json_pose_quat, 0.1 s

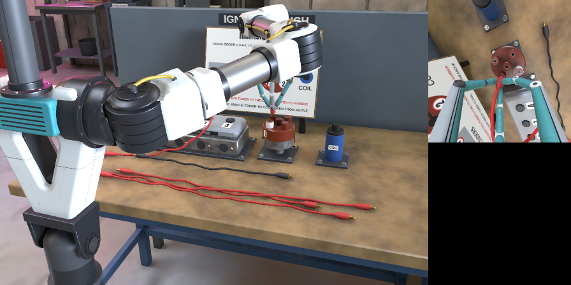R 732 -282 165, 17 3 -98, -64 76 -9, 13, tips 0 -13 198, 10 5 198, -11 6 198. Base. Camera -615 -610 699, 84 34 -43, 36 -93 -4
{"arm": {"position": [0.732, -0.282, 0.165], "rotation": [0.085, -0.344, 0.935, -0.016], "gripper": 0.013, "thumb": [0.000, -0.013, 0.198], "index": [0.010, 0.005, 0.198], "middle": [-0.011, 0.006, 0.198]}, "base": [0.000, 0.000, 0.000]}

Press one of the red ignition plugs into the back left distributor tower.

{"arm": {"position": [0.733, -0.282, 0.165], "gripper": 0.019, "thumb": [0.000, 0.010, 0.189], "index": [-0.019, -0.011, 0.184], "middle": [0.018, -0.010, 0.184]}}
